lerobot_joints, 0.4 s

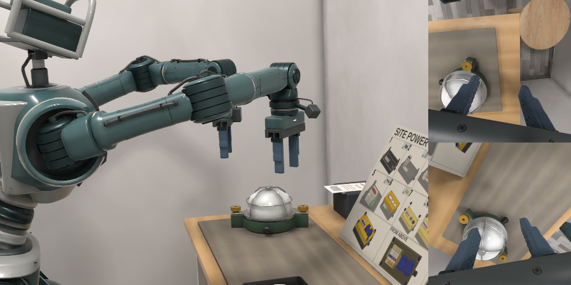R joints 107 28 -102 70 -75 91 93, 561 -170 190, 1 0 -100, -78 -63 -1, 60. L joints 106 21 -95 85 105 -91 38, 488 64 191, 1 0 -100, 43 90 0, 60. Torso joints 308. Base. Camera -58 -1662 545, 28 94 -18, 95 -29 -5
{"right_j1.pos": 107.1, "right_j2.pos": 27.6, "right_j3.pos": -101.7, "right_j4.pos": 70.4, "right_j5.pos": -74.7, "right_j6.pos": 91.5, "right_j7.pos": 92.8, "right_grip.pos": 55, "left_j1.pos": 106.2, "left_j2.pos": 21.4, "left_j3.pos": -95.5, "left_j4.pos": 85.2, "left_j5.pos": 104.6, "left_j6.pos": -91.5, "left_j7.pos": 37.8, "left_grip.pos": 55, "t1.pos": 308.4, "forward.pos": 0.0, "left.pos": 0.0, "turn_left.pos": 0.0}

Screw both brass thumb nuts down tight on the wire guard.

{"done": true}
